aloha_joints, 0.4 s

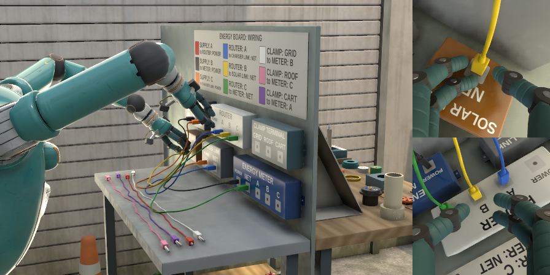R joints 132 52 -90 103 70 -64 20, 610 -1 242, 70 19 -68, 16 89 42, 27, tips 0 -22 146, 12 22 147, -12 21 146. L joints 118 87 -115 97 79 -21 -22, 654 362 76, 69 -17 -70, -18 90 -40, 21, tips 0 21 145, 12 -23 147, -12 -11 142. Torso joints 423. Base. Camera 27 -1535 510, 34 92 -19, 94 -35 -1
[2.056, 1.518, -2.012, 1.693, 1.382, -0.369, -0.385, 0.17, 0.000, 0.021, 0.145, 0.012, -0.023, 0.147, -0.012, -0.011, 0.142, 2.310, 0.904, -1.564, 1.793, 1.217, -1.112, 0.342, 0.21, 0.000, -0.022, 0.146, 0.012, 0.022, 0.147, -0.012, 0.021, 0.146, 0.423, 0.000, 0.000, 0.000]

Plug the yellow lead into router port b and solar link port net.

[2.089, 1.577, -1.999, 1.767, 1.359, -0.412, -0.371, 0.27, 0.000, 0.022, 0.145, 0.012, -0.022, 0.147, -0.012, -0.036, 0.149, 2.310, 0.904, -1.564, 1.794, 1.216, -1.112, 0.343, 0.21, 0.000, -0.022, 0.146, 0.012, 0.022, 0.147, -0.012, 0.021, 0.146, 0.423, 0.000, 0.000, -0.001]
